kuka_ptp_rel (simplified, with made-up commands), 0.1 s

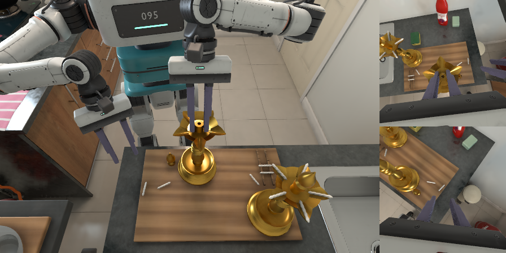R joints 83 45 -76 121 -107 90 58, 458 -139 150, 33 10 -94, 29 -96 0, 46. L joints 98 28 -74 107 -99 99 66, 484 71 258, 37 -7 -92, -20 -98 -1, 23. Torso joints 379. Base. Camera 781 -16 675, -58 12 -81, 21 98 -1

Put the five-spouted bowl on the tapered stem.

L: PTP_REL {A1 -0.72, A2 0.06, A3 -0.56, A4 0.47, A5 -0.81, A6 -0.61, A7 0.36}
L: GRIP(0.0)
